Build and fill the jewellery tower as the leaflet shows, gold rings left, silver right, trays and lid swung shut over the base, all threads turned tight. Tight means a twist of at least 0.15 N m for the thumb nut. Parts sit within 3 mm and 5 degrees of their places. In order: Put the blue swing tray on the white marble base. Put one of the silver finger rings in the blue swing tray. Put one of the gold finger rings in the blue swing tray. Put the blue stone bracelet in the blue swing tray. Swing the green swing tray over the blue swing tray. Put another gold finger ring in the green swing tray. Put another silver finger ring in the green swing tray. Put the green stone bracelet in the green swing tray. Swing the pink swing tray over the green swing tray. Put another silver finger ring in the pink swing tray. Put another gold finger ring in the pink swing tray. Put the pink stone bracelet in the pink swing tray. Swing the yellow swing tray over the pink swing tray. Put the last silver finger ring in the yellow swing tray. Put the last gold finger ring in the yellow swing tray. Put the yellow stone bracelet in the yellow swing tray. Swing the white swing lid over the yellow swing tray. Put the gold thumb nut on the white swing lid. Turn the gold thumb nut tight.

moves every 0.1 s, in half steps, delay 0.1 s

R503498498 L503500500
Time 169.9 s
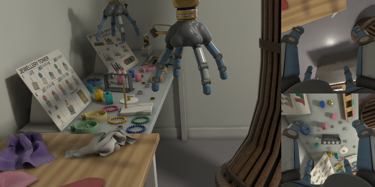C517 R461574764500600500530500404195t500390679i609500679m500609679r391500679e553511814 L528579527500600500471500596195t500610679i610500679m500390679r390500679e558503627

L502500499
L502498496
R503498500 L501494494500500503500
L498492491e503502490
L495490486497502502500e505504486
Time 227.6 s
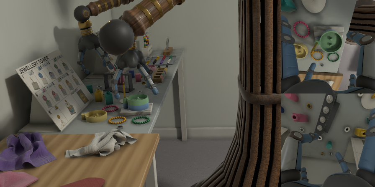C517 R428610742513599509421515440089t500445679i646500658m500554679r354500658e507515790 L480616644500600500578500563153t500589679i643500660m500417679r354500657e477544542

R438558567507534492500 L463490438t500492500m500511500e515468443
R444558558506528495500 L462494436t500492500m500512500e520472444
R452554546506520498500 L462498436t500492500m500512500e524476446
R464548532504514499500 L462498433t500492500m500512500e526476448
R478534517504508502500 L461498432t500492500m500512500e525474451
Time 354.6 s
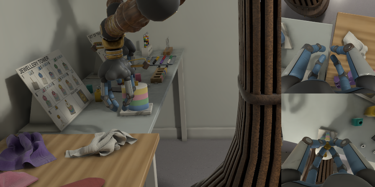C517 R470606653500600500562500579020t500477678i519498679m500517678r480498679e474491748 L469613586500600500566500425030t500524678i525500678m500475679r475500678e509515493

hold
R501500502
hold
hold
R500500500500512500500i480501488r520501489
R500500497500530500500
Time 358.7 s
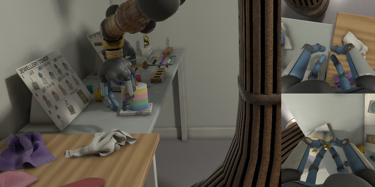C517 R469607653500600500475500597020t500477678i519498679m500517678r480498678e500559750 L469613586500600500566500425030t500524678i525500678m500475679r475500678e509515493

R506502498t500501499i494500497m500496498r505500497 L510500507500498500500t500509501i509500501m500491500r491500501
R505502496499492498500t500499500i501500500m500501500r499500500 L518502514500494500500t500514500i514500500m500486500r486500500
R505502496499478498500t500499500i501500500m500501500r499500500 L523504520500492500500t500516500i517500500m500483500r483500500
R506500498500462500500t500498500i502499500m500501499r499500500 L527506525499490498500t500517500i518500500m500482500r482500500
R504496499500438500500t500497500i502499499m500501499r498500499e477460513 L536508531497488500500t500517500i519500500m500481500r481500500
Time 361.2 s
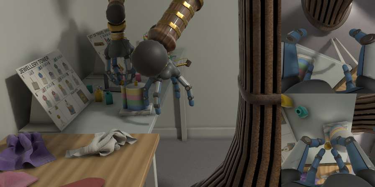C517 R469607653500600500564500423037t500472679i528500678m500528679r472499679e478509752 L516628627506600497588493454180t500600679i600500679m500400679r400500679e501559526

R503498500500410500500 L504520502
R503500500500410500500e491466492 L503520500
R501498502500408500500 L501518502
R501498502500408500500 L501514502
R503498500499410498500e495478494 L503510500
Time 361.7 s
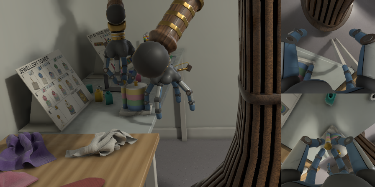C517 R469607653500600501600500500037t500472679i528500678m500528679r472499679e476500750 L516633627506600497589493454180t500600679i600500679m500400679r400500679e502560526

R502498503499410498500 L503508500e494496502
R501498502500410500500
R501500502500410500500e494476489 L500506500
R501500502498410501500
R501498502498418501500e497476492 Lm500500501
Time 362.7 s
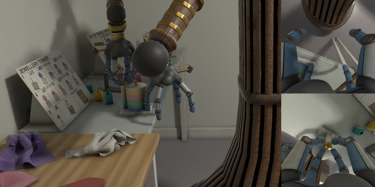C517 R470607653500600500538500593037t500472679i528500678m500528679r472499679e474490746 L516634627504600499589496454180t500600679i600500679m500401679r400500679e501559526

R501500502500514500500t500505500i495500500m500494500r505501500 Lm500499500
R501502502500532500500t500511500i490500500m500489500r510501500
R501502502500558500500t500511500i489500500m500488500r511500500
R501502502500580500500t500503499i496500499m500495498r504500499e503522508
R502502503500590500500t500505496i492500495m500491494r507500495
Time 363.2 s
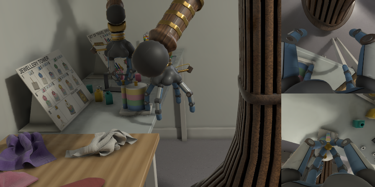C517 R469607653500600500565500576021t500480680i521500680m500521680r480500680e474493747 L516634627504600499589496454180t500600679i600500679m500401679r400500679e501559526

R502504503500592500500t500509493i486500491m500485490r514500491
R501502502500592500500t500511494i485500491m500484491r516500491e506528511 Lm500499500
R501500502500592500500r515500492
R503500500500592500500
R503500500500592500500e507530510 Lm500498500
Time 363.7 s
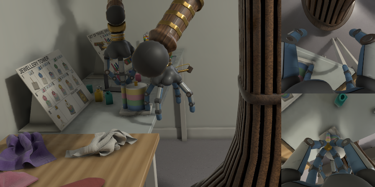C517 R469608653500600500600500499020t500480678i520500678m500519678r480500678e476500750 L516634627504600499589496454180t500600679i600500679m500401679r400500679e501560526

R504500502500592500500
R502500503500592500500
R502500503500592500500e509534506
R504500502500592500500
R503500500500592500500e508530504
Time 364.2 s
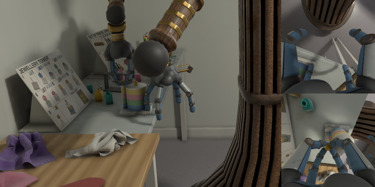C517 R469608653500600500563500422020t500480678i520500677m500520678r480500678e478509753 L516634627504600499589496454180t500600679i600500679m500400679r400500679e501559526

R503500500500592500500
R504500502500592500500
R504500502500592500500e514540505
R503500500500592500500
R503500500500592500500e514540502
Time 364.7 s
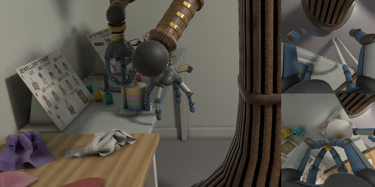C517 R469608653500600500472500404020t500480678i520500677m500520678r480500678e482521755 L516634627504600499589496454180t500600679i600500679m500401679r400500679e501559526

R504500502500592500500
R504500502500592500500e517542502 Lm501498500
R503500500500592500500
R503500500500592500500i487498493e517544499
R503500500500592500500
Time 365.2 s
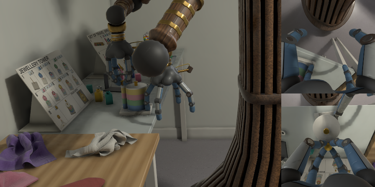C517 R469608653500600500408500460020t500481678i520500677m500520678r480500678e487533755 L516634627504600499589496454180t500600679i600500679m500401679r400500679e501559526

R503500500500592500500e520546497 Lm501497500
R503500500500592500500 L503506500496500495500
R503500500500592500500e525550493
R503500500498592501500
R503500500500592500500e526548491
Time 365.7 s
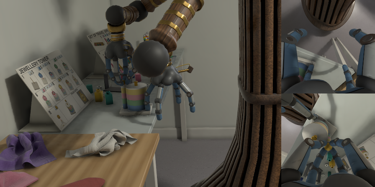C517 R469608653500600500407500537020t500481678i520500677m500520678r481500678e492543754 L516634627504600498589496454180t500600679i600500679m500400679r400500679e501559526

R503500500500592500500
R503500500501590502500e523542485
R503500500501582502500e506512495
R503500500501568502500e500504497
R501500502500540500500
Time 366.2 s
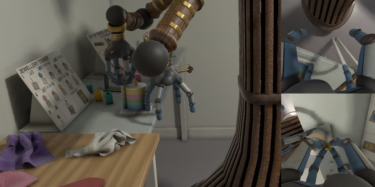C517 R469608653500600500469500595020t500480678i520500678m501520678r481500678e498554752 L517634627504600498589496454181t500600679i600500679m500400679r400500679e501560526

R501500502500514500500 Lm500498500
hold
Lm500499500
Rt500508496i489500495m499489494r510499495
R501500502500498500500t500503498i496500498m500496498r504500498 L500506500m501499500
R501500502500492500500t500499500i501500500m500501500r499500500
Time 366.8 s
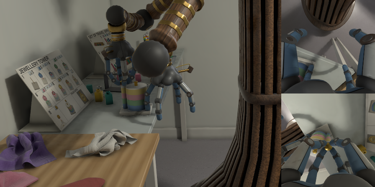C517 R469608653500600500475500597020t500480678i520500678m501520678r481500678e498555751 L517634627504600498589496454180t500600679i600500679m500400679r400500679e501560526

R501498502500478500500t500499500i501500500m500501500r499500500
R501498502500462500500t500498500i502500500m500502500r498500500e486474508
R501496502500440500500t500498500i502500500m500502500r498501500
R501492502500420500500t500495500i505500500m500506500r495500500e473450513
R503494500499410498500t500495500r495500500e471446515
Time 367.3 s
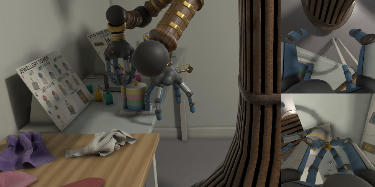C517 R469608653500600501448499586025t500477679i523500678m500522678r478500678e495550753 L516634627504600498589496454180t500600679i600500679m500400679r400500679e501559526

R501496502499408498500
R501498502500408500500i502500501r497500501e477452510 Lm500499499
R503500500500408500500
R501498502499408498500m500501500e479452506
R501498502499410498500
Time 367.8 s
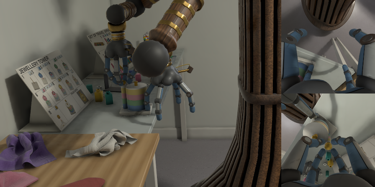C517 R469607653499600501401499515036t500472679i528500679m500527679r473500679e488536755 L516634627504600498589496454180t500600679i600500679m500400678r400500679e501559526

R501498502500410500500e482456503 Lm500499501
R503500500500408500500
R501498502499408498500e484458499
R501498502499408498500
R501498502500410500500e485458497
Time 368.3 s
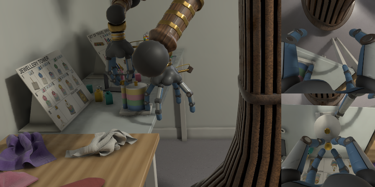C517 R469607653500600500425500434036t500472679i528500679m500528679r472500679e483524755 L516634627504600498589496454180t500600679i600500679m500400679r400500679e501559526

R503500500500410500500
R503498500500408500500
R501498502500408500500e488462494
R501498502500408500500
R501498502500410500500
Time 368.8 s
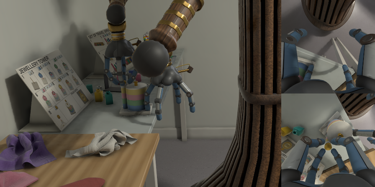C517 R469607653500600500502500400036t500472679i528500679m500528679r472500679e479513754 L516634627504600498589496454180t500600679i600500679m500400679r400500679e501559526

R501498502500410500500e491466494
R501498502500408500500
R503500500500408500500e491468492
R503498500500408500500
R503498500500408500500
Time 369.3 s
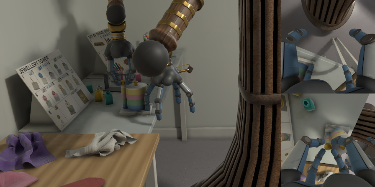C517 R469607653500600500578500437036t500472679i528500679m500528679r472500679e477504751 L516634627504600498589496454180t500600679i600500679m500400679r400500679e501559526

R501498502500410500500e493468490
R501500502499410498500
R501498502500408500500
R501498502500408500500e494474489
R501498502500410500500
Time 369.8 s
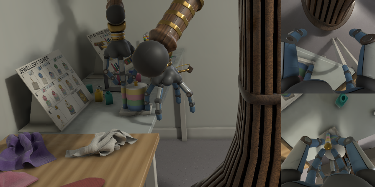C517 R469607653500600500598500519036t500472679i528500679m500528679r472500679e475497749 L516634627504600498589496454180t500600679i600500679m500400679r400500679e501560526

R501500502500410500500
R503500500500410500500e494478492
R501498502500418500500
R503498500500432500500 Lm500499501
R501500502500460500500
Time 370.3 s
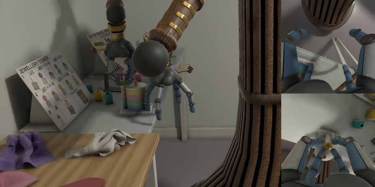C517 R469607653500600500551500586036t500472679i528500679m500528679r472500679e474490745 L516634627504600498589496454180t500600679i600500679m500400679r400500679e501559526

R502500503
hold
Lm500499500
Rt500502500i497500500m500498500r503500500
R503500500500514500500t500508500i491500500m500492500r508500500e500500503
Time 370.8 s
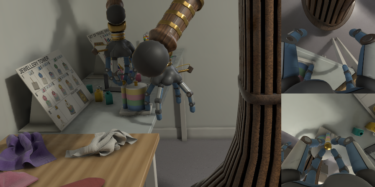C517 R469607653500600500535500594036t500472679i528500679m500528679r472500679e473489745 L516634627504600499589496454180t500600679i600500679m500400680r400500679e501559526

R503500500500530500500t500511500i488500500m500489500r512500500 Lm500499499
R501502502500556500500t500501500i497500499m500498499r503500499
R501504502500580500500t500503497i493500495m500494496r507500496e504526512
R501504502498592501500t500508494i487500491m500489493r512499492e504526509 Lm500499500
R501502502498594501500t500511494i484501491m500485492r516499491
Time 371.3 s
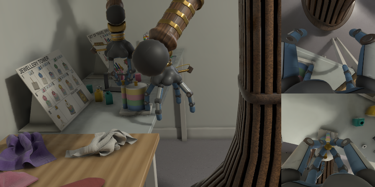C517 R469608653500600500569500572023t500478678i521499679m500521678r479501679e474492746 L516634627504600499589496454180t500600679i600500679m500400678r400500679e501559526

R501500502500592500500m500487493e504524509
R501500502500592500500
R501500502500592500500
R501498502500594500500e506528508
R501500502500594500500 Lm500500501
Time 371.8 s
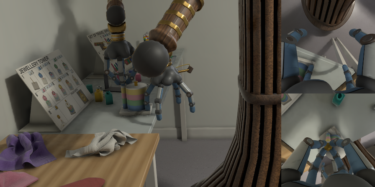C517 R469608653500600500600500492020t500480677i520500677m500520677r480501678e476500750 L516634627504600498589496454180t500600679i600500679m500400678r400500679e501560526

R501500502500592500500
R501498502500592500500e508530507
R501500502500592500500
R501500502500592500500
R502498503500592500500e509532506
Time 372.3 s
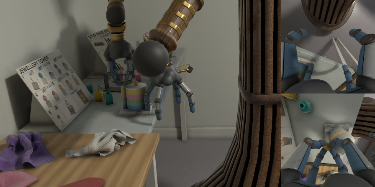C517 R469608653500600500557500418020t500480677i520500677m500520677r481501678e478508752 L516634627504600498589496454180t500600679i600500679m500400679r400500679e501559526

R501500502500592500500
R503500500500592500500
R504498502500592500500e511536502
R503500500500592500500
R503500500500592500500e514538505
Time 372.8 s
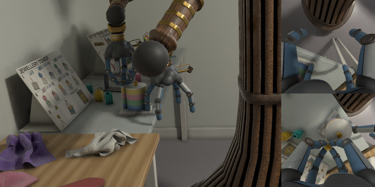C517 R469608653500600500473500404020t500480677i520500677m500520677r481501678e481518754 L516634627504600498589496454180t500600679i600500679m500400679r400500679e501559526

R502498503500594500500
R501500502500594500500t500508496m501486493r514498492
R503500500500592500500e516542501
R503498500500592500500
R504500502500592500500
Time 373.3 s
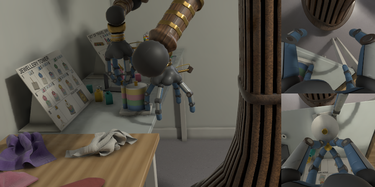C517 R469608653500600500409500459020t500480677i520500677m500519677r481500677e485529755 L516634627504600499589496454180t500600679i600500679m500400679r400500679e501560526

R503500500500592500500e520544497
R503500500500592500500
R503500500500592500500e522546493
R503500500501592502500 Lm500499500
R503500500501592502500e524548489
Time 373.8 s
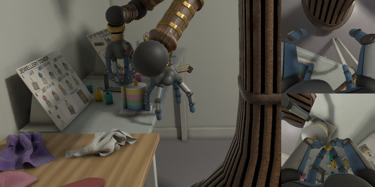C517 R469608653500600500415501552020t500480677i520500678m500519677r481500677e493545754 L516634627504600498589496454180t500600679i600500679m500400679r400500679e501559526

R503498500500590500500
R503500500500582500500t500509495i486501493r514498492e525544486
R503500500501570502500
R503500500501542502500
hold
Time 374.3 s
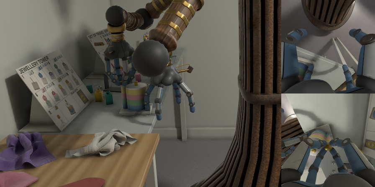C517 R469608653500600500473500596020t500480677i520500678m501519677r481500677e499556751 L516634627504600498589496454180t500600679i600500679m500400679r400500679e501559526

hold
R503498500500496500500t500507497i489501495m500490495r510498495 L500508500
R502498499500492500500t500502499i496500498m500496498r504499498
R502498499500478500500t500499500i501500500m500501500r499500500
R503496500500462500500t500499500r499500500e483474508
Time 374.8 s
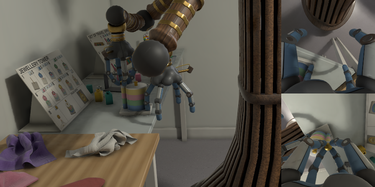C517 R469608653500600500471500596021t500480678i520500678m500520677r480500678e498555751 L516634627504600499589496454180t500600679i600500679m500401679r400500679e501559526

R501494502500438500500t500498500i502499500m501501500r499500500
R501492502500418500500t500498499i502499499m501502499r498500499e471450515
R500494500500410500500t500495500i505499500m501504500r495500500e470446513
R500496500499410498500t500495500i506500500m500506500r494500500
R503498500499410498500t500496501i505500501m500505501r495500501e477450510
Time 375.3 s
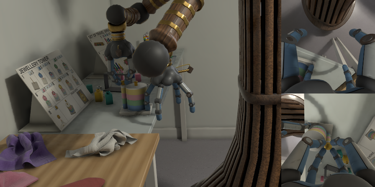C517 R469607653499600501422499563028t500476677i524500678m500523677r477500677e492545754 L516634627503600499589496454180t500600679i600500679m500401679r400500679e501560525

R501498502500408500500t500498501
R501498502500408500500m500502501
R501498502499410498500e481456505
R501498502499410498500
R501498502500408500500e482454499
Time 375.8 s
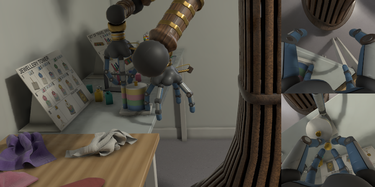C517 R469607653500600500402500481037t500472679i529500679m500529678r472500678e486532755 L516634627503600499589496454180t500600679i600500679m500401679r400500679e501559526

R503498500500408500500 Lm501498500
R501498502500410500500e484456499
R501500502499410498500
R501498502500408500500
R503498500500408500500e486462495 Lm500498500
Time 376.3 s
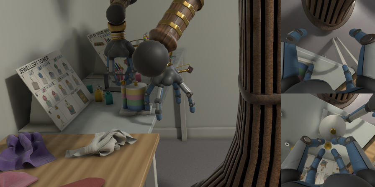C517 R469607653500600500459500409038t500472679i529500679m500529678r472500678e481518754 L516634627503600499589496454180t500600679i600500679m500400679r400500679e501559526

R501498502500410500500
R501500502500410500500
R501498502500410500500e490464493
R501498502500408500500
R503498500500408500500
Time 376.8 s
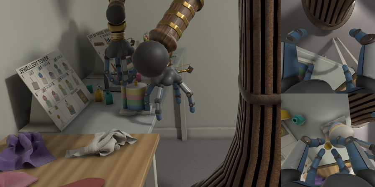C517 R469607653500600500543500410038t500472679i529500679m500529678r472500678e478508752 L516634627504600499589496454180t500600679i600500679m500400679r400500679e501559526

R503500500500410500500e491468492
R501498502500410500500
R501498502500408500500
R502500503500408500500e494474492
R503500500500410500500
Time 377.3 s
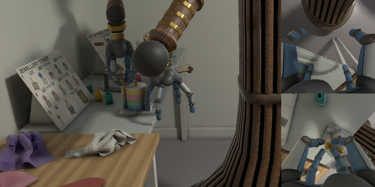C517 R469607653500600500594500467038t500472679i529500679m500529678r472500678e476502750 L516634627503600499589496454180t500600679i600500679m500400679r400500679e501559526

R501498502500410500500e493472488
R501498502500408500500
R501498502500408500500e494472489 Lm500497500
R503498500500410500500
R501500502500410500500
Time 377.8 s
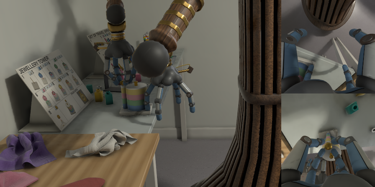C517 R469607653500600500586500551038t500472679i529500679m500529678r472500678e474494747 L516634627503600499589496454180t500600679i600500679m500400679r400500679e501560525

R501500502500418500500e497482492
R501500502500432500500
R501498502499460498500
hold
hold
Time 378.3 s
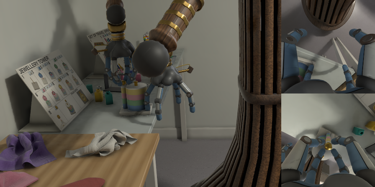C517 R469607653500600500536500593038t500472679i529500679m500529678r472500678e473490745 L516634627503600499589496454180t500600679i600500679m500400679r400500679e501559526

hold
R501502502501514502500t500505500i495500500m500495500r504500500
R501502502501532502500t500511500i489500500m500490500r510500500
R503502500500558500500t500512500i488500500m500488500r511500500e502516506
R501502502498580501500t500502499i497500499m500497499r503500499 Lm500497499
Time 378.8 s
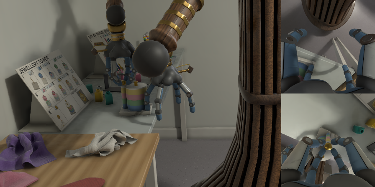C517 R469607653500600501546500589029t500477679i525500679m500525679r475500679e474491746 L516634627503600499589496454180t500600679i600500679m500400679r400500679e501559526

R502504503500590500500t500504496i493500495m499493495r507500495e504526509
R502506503500594500500t500509494i486500491m499486491r513500492
R503502500500594500500t500511494i484501491m499484491r516500491e506530511
R503500500500592500500m500485492r515500492
R503500500500592500500e505526506
